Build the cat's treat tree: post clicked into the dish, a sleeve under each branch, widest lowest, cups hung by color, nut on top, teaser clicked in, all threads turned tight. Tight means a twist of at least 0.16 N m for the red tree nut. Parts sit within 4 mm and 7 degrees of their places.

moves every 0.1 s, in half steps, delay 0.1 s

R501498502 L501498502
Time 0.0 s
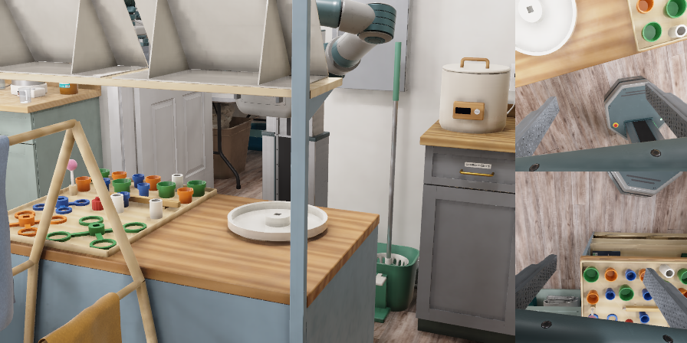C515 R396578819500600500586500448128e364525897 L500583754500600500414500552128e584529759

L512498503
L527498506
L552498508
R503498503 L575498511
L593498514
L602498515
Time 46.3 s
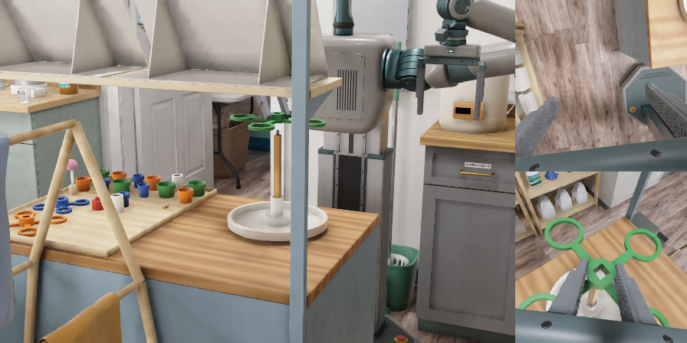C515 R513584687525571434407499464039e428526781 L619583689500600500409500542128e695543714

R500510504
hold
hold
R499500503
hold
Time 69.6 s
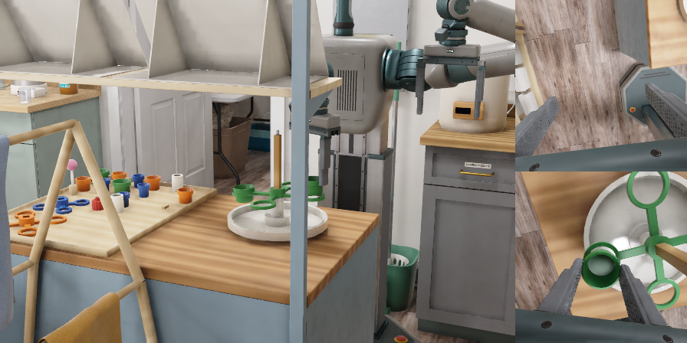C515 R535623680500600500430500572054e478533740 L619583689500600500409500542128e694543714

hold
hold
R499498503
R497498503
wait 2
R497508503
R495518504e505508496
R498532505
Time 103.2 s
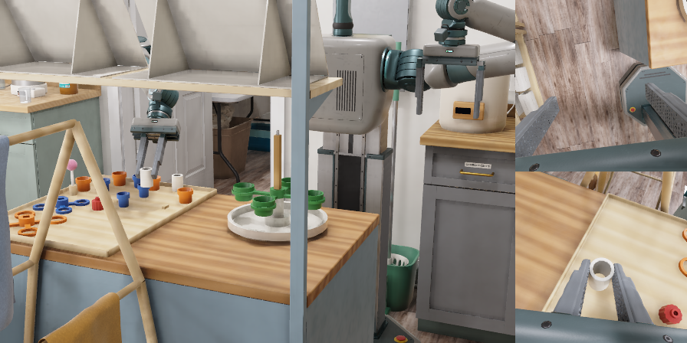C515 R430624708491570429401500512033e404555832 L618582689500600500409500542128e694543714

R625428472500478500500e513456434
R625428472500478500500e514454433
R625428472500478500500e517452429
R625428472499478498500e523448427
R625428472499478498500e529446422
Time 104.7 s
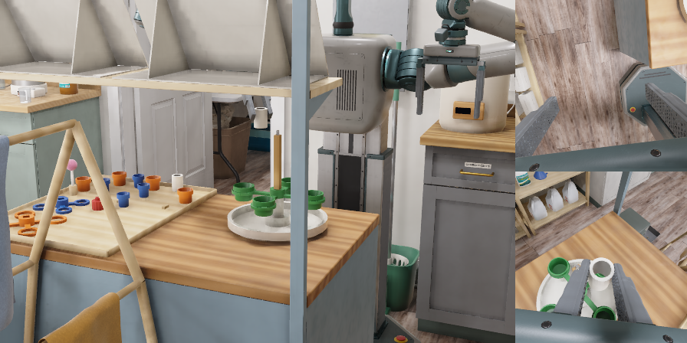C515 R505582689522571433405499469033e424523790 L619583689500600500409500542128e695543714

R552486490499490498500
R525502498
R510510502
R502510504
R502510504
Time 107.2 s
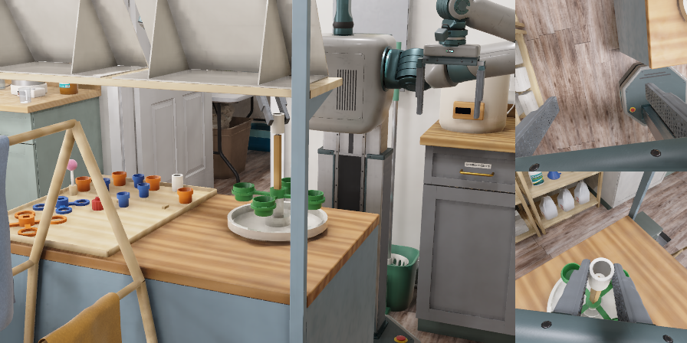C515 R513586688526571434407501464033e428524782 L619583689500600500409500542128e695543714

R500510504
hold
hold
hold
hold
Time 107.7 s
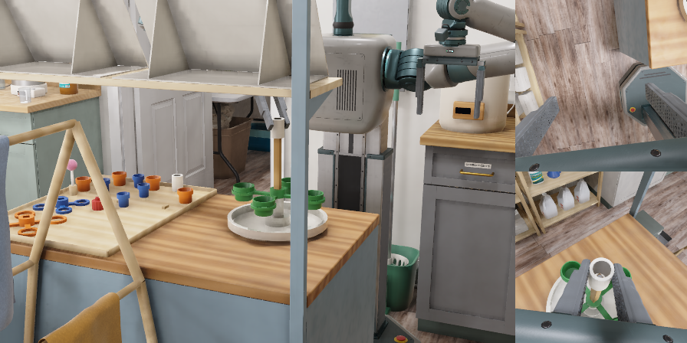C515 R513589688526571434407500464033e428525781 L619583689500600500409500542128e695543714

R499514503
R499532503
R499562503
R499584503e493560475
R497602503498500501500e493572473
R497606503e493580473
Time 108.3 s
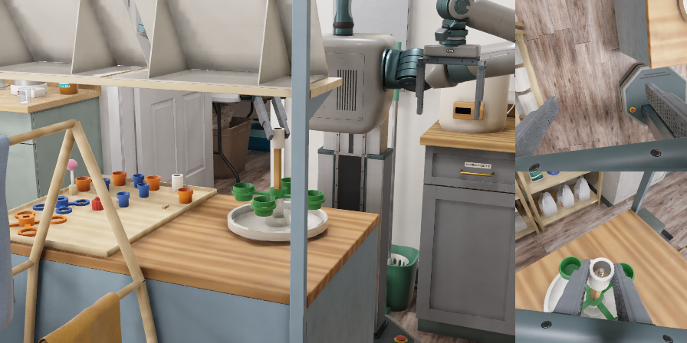C515 R513597688526571435407500463033e427531779 L619583689500600500409500542128e695543714

R500600504e493580475
R500590504e495574478
R500570504
R500550504
R500532504
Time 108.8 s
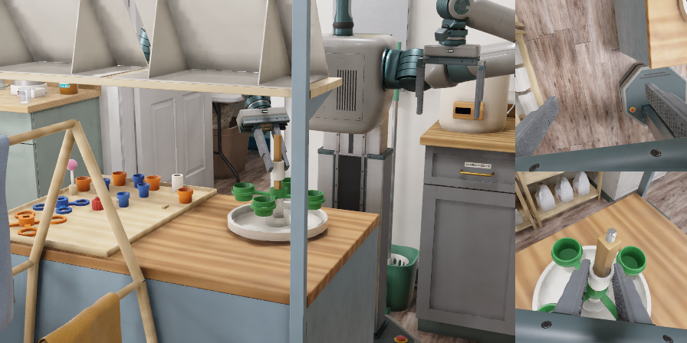C515 R513619688526571434407500463033e426548774 L619583689500600500409500542128e695543714

R500522504
R499512503
hold
hold
hold
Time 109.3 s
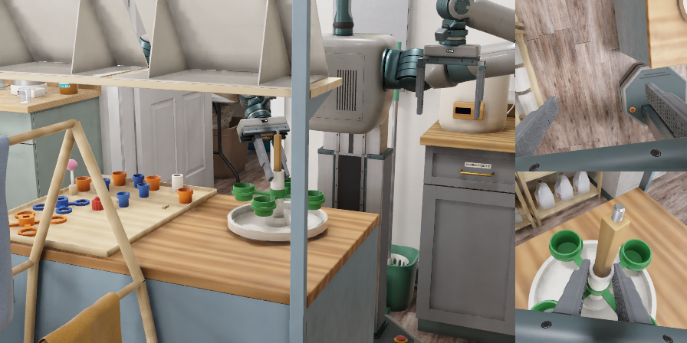C515 R513622688526571434407500463033e425551773 L619583689500600500409500542128e695543714

R499500503500500500510
hold
hold
hold
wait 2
R496490511
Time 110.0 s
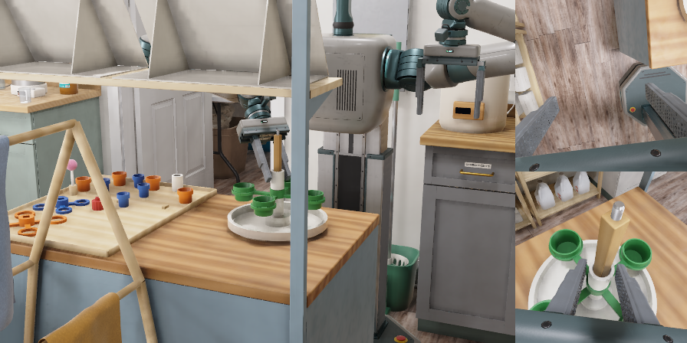C515 R513623688526571434407500463043e425551773 L619583689500600500409500542128e695543714

R492476523
R483456540e484466533
R471438558e474450555
R448438562500504500500e463450575
R423454549502508499500e455466587
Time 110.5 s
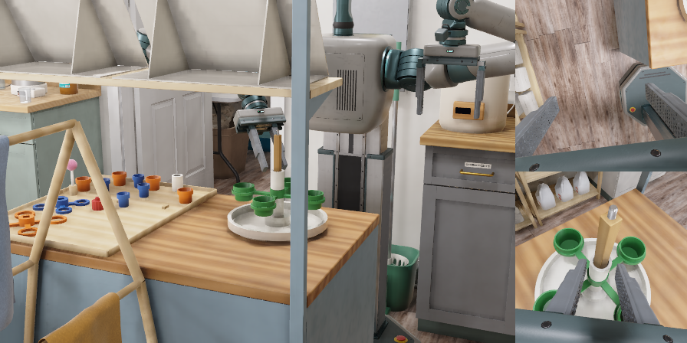C515 R509614695525570434407500464043e421544782 L619583689500600500409500542128e695543714

R395480528502512499500e456488589
R372504507502516499500e457506586
R359518498500520500500e460518583
R354522491500520500500e464520579
R353524494500522500503e469520574
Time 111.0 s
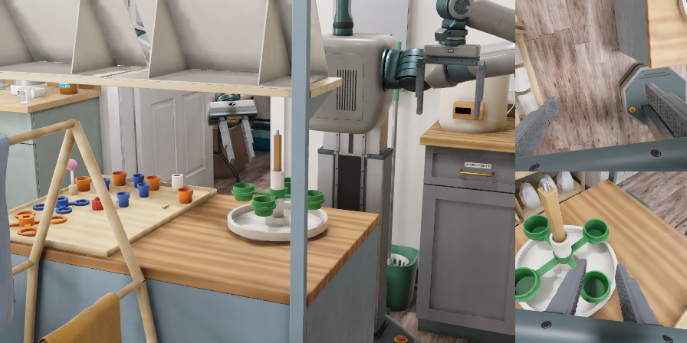C515 R484614698518571432403500475043e412545800 L618583689500600500409500542128e695543714

R353524492500522500500
R353524492499522503500
R353524492501520502500e481520556
R353524492501520502500e486516548
R352524490500522500500e488512542
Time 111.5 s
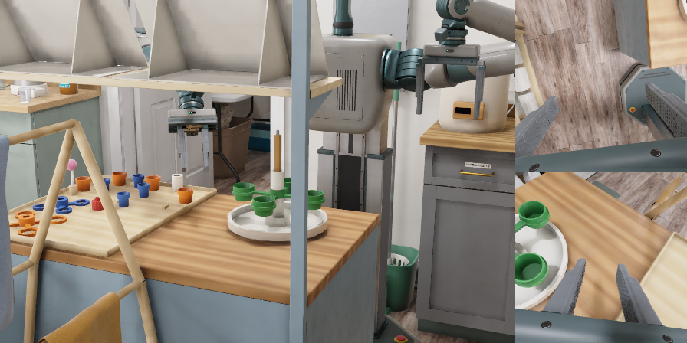C515 R453620696508571430401500489046e407549814 L618582689500600500409500542128e695543714

R353524492498522501500e491514534
R353524492498522501500e492516527
R353522492498522501500e495516518
R353522492500522500500e497512508
R353522492501522502500e498510505
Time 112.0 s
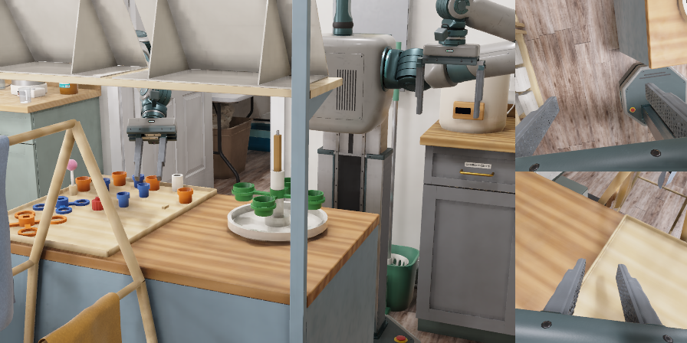C515 R423625693497571429400501504046e405552820 L618582689500600500409500542128e695543714

R353524492501522502500e500508496
R353524494499522503503e501512487
R353522494498522501500
R353522494498522501500
R353522492498522501500
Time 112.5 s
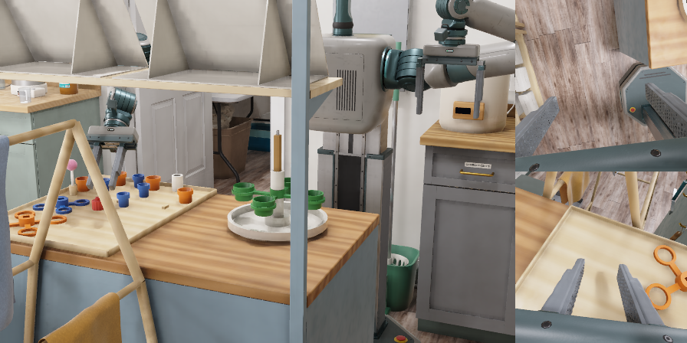C515 R392630692487571431402501519049e405554819 L618582689500600500409500542128e695543714

R353522492499520503500
R353524494501520502500e508530453
R355522493501522502500e511534445
R359520491498522501500e514542442
R375518493498520501500
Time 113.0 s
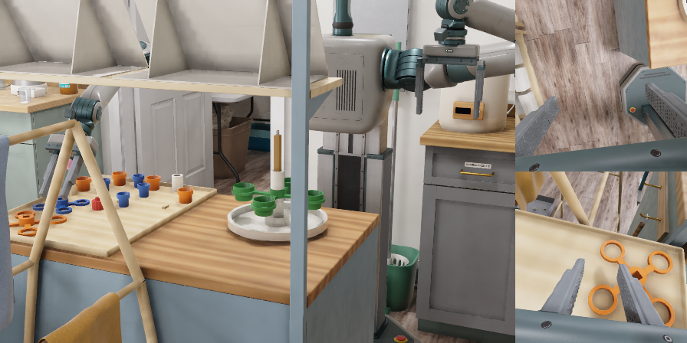C515 R364635690478571433405500532049e406559813 L618582689500600500409500542128e695543714

R401514497498516501500
R436510497
R466504502
R489500500
hold
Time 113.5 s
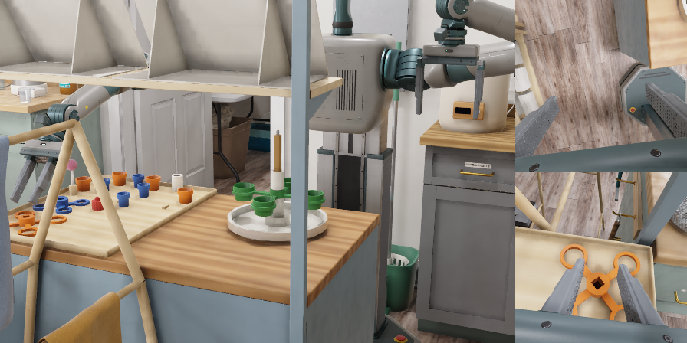C515 R348638689472571435408501540049e408567804 L618582689500600500409500542128e695543714

hold
hold
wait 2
R504494500
hold
hold
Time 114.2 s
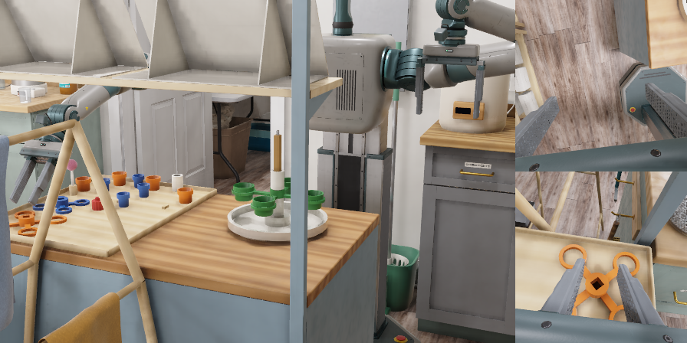C515 R348638689472570435408500540049e408567804 L618582689500600500409500542128e695543714

R503498501
R503498501
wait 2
R503514503501502502500
R504530505
R504552505
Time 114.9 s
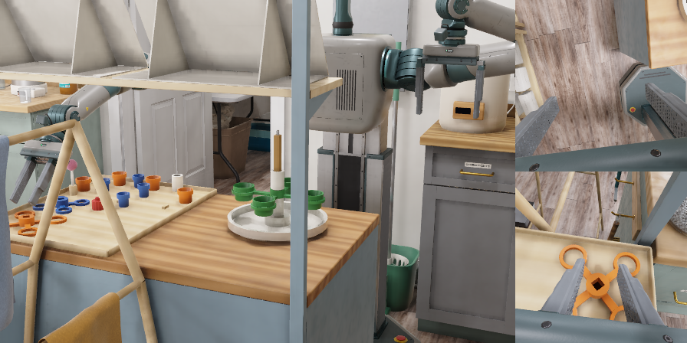C515 R348640689471571435409500540049e408567804 L618582689500600500409500542128e695543714

R502560504
R502556504
R502544504
R503526503
hold
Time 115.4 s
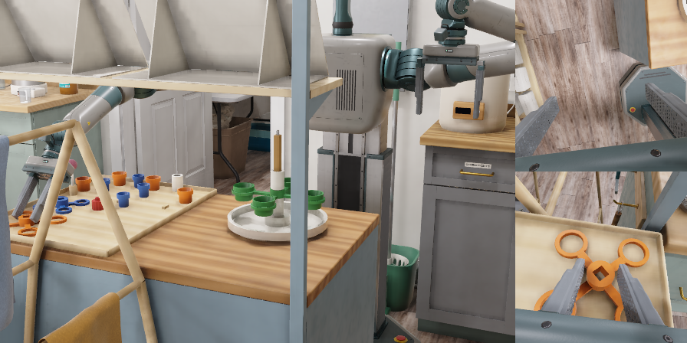C515 R348650689471571435409500541049e409573802 L618582689500600500409500542128e695543714

hold
R501498502500500500460
R501498502500500500460
R503498501500500500461
hold
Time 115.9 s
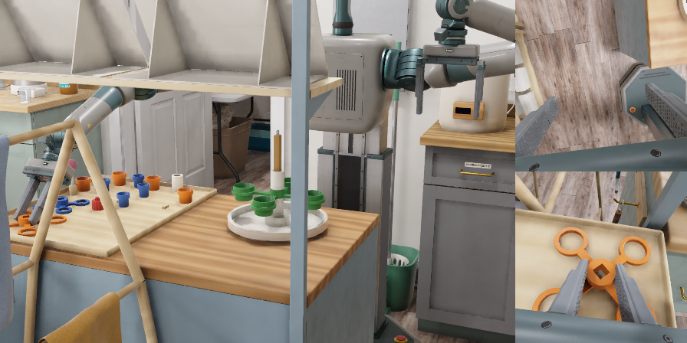C515 R348651689471571435409500541039e409574801 L618582689500600500409500542128e695543714

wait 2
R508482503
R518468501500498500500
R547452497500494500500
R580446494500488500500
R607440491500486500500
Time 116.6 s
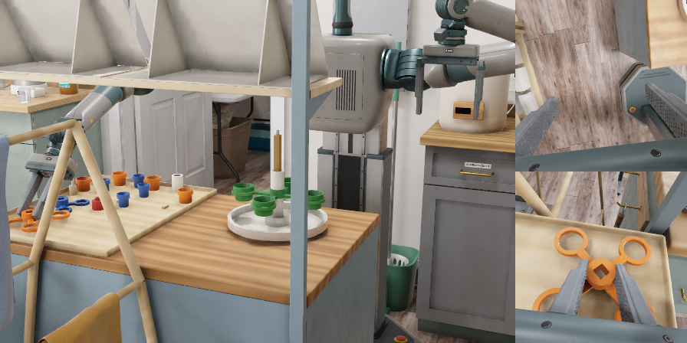C515 R352647688472571435408499539039e409570803 L618582689500600500409500542128e695543714

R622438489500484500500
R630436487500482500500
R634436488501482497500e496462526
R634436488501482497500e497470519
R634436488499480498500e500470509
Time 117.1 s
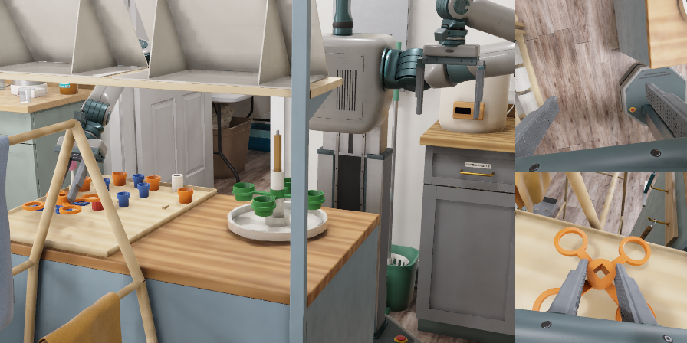C515 R380633685480571432404499527040e407556811 L618583689500600500409500542128e695543714

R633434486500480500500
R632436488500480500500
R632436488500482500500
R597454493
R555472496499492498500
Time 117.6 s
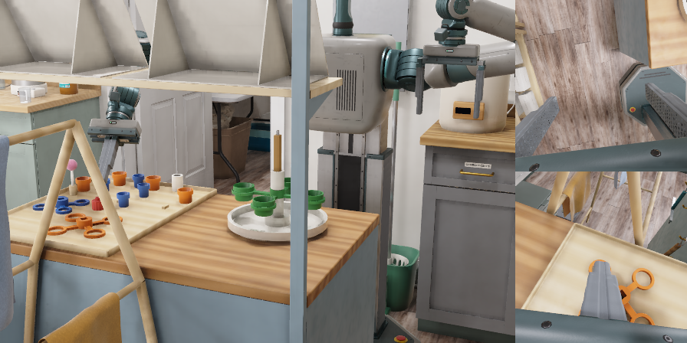C515 R404621682488570430401499516000e407551812 L618582689500600500409500542128e695543714

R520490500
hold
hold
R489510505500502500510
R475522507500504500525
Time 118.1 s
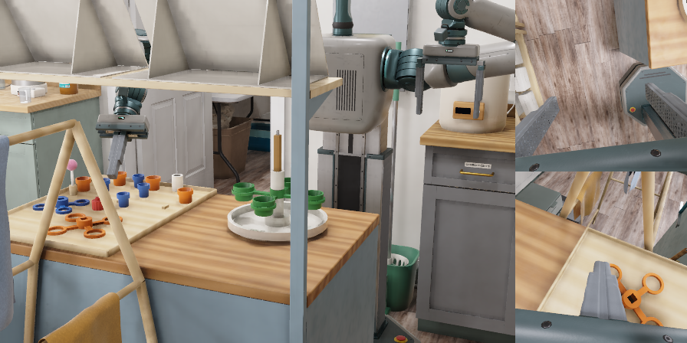C515 R408620682490570430401500514006e407550812 L618582689500600500409500542128e695543714

R449544509500506500500
R430562511500508500517
R418574512500510500500
R416576512500510500507e500538489
R429562511500510500500e502528488
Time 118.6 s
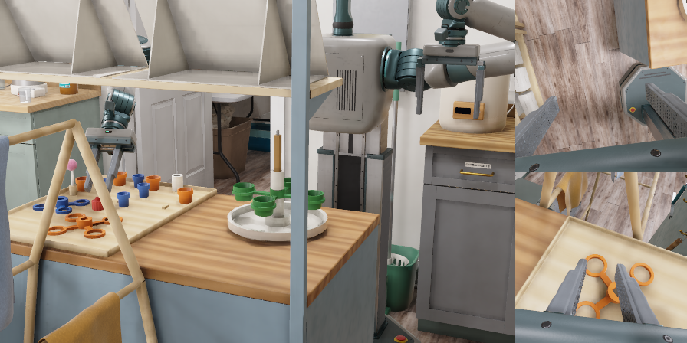C515 R394632683487571431402500519049e407556811 L618582689500600500409500542128e695543714

R448546510
R470524506
hold
R497502503500502500500
hold
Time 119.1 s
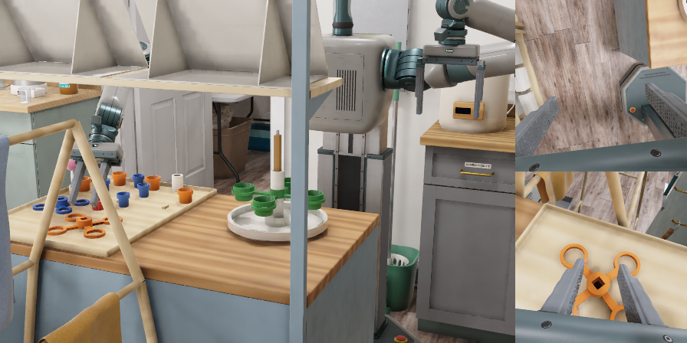C515 R387638684485571431402500522049e407559810 L618582689500600500409500542128e695543714

hold
hold
R503514501
R503530501498500501500
R501550502
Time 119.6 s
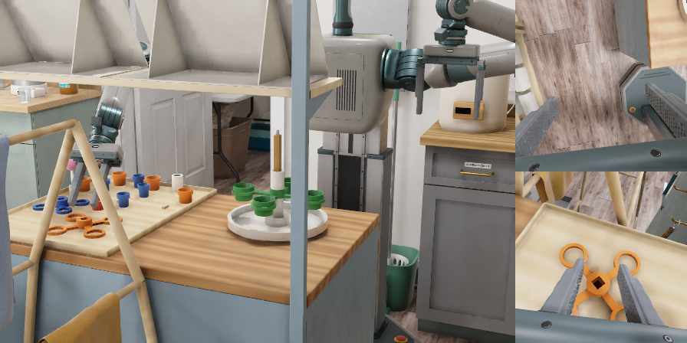C515 R387641684484571431403500522049e407560810 L618582689500600500409500542128e695543714

R501558502
R501554502
R503542501
R501524502
hold
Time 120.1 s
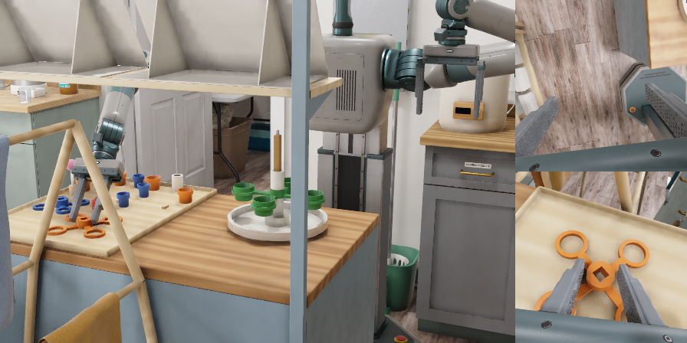C515 R387651684484570431402500522049e407566808 L618582689500600500409500542128e695543714

hold
R503498503500500500460
R503498503500500500460
R501498502500500500461
R501498502
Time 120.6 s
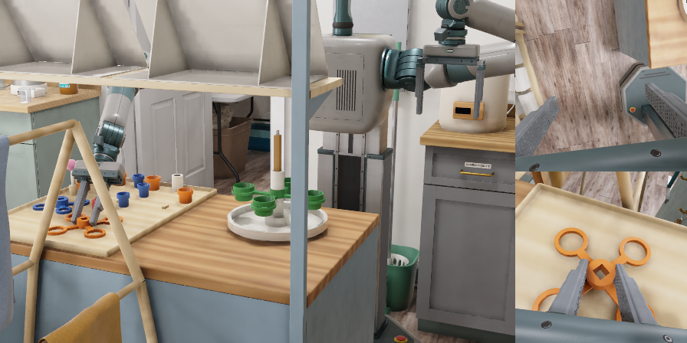C515 R387651684484570431402500522039e407566808 L618582689500600500409500542128e695543714

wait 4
R502498504
hold
hold
R507484501e500488496
R518468501500498500500e501480497
R547448497500494500500e500468504
R576436495500490500500
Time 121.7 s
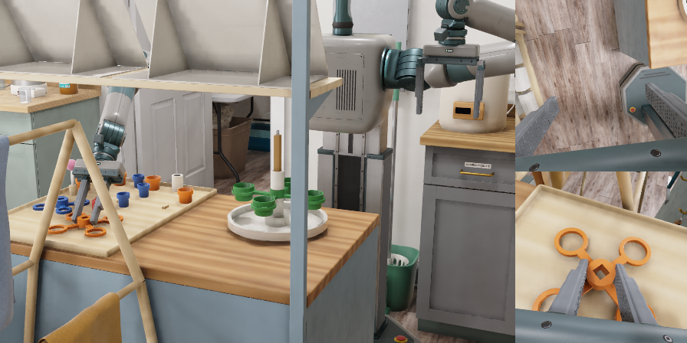C515 R389649684485570431402500522039e407564809 L618583689500600500409500542128e695543714

R603428490500486500500
R615424489500484500500
R622422489500484500500e505462491
R624420490500484500500e507460486
R624420490500482500500e509460481
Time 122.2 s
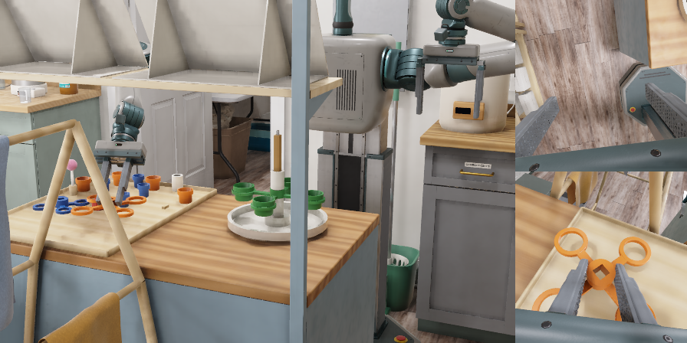C515 R407636682490570430401500513039e407558810 L618582689500600500409500542128e695543714

R624420490499482498500e511456480
R622422491499482498500
R622422491499482498500
R624422490500482500500
R624420490500482500500e522454460
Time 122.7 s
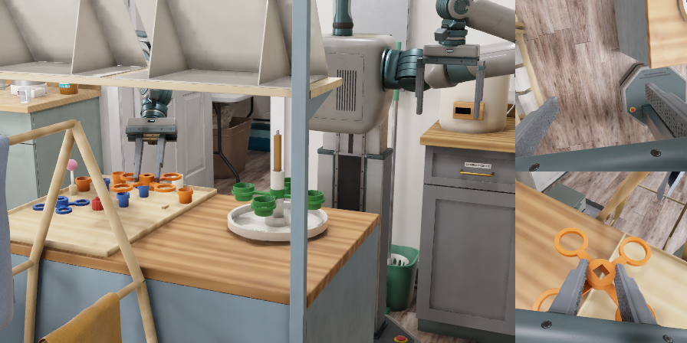C515 R433620679499570429400500501039e409550806 L618582689500600500409500542128e695543714

R622420491500484500500e527448456
R622420491500484500500e530444454
R623422492500482500500
R625424496500482500500
R625426502500482500500
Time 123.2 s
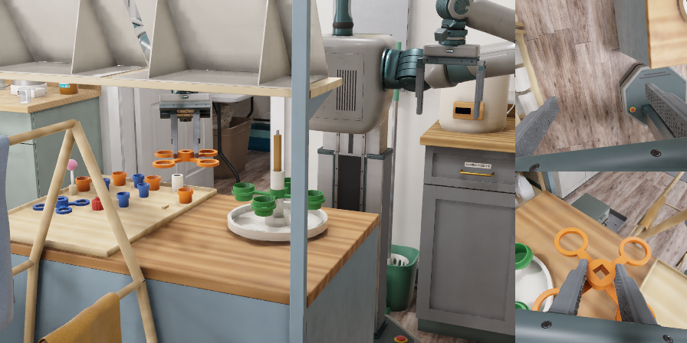C515 R458603677507570429401500489039e414539798 L619583689500600500409500542128e695543714

R628430508500482500500e536450458
R629434516499482498500e536450463
R630438524499482498500e537452464
R633444534500482500500e536454467
R631450541500480500500e538458466
